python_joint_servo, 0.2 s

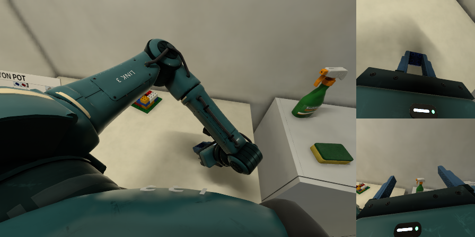R joints 49 63 -4 132 -113 61 11, 456 -237 1280, 89 45 -7, 45 -84 30, 110. L joints 86 10 -122 105 66 -103 -13, 392 139 810, 29 63 -72, 91 -42 0, 30. Torso joints 373. Base. Head 33 48. Camera 95 43 1299, 56 37 -74, 55 -84 0
right.servo_j([0.855, 1.096, -0.065, 2.306, -1.965, 1.065, 0.195])
right.gripper.move(0.110)
left.servo_j([1.497, 0.171, -2.125, 1.827, 1.150, -1.790, -0.232])
left.gripper.move(0.030)
torso.move(0.373)
base.move(0.000, 0.000, 0.000)
head.move(0.577, 0.836)

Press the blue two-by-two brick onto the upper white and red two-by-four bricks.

right.servo_j([0.856, 1.095, -0.067, 2.307, -1.967, 1.065, 0.196])
left.servo_j([1.592, 0.290, -2.141, 1.890, 1.173, -1.762, -0.283])
left.gripper.move(0.000)
head.move(0.578, 0.836)
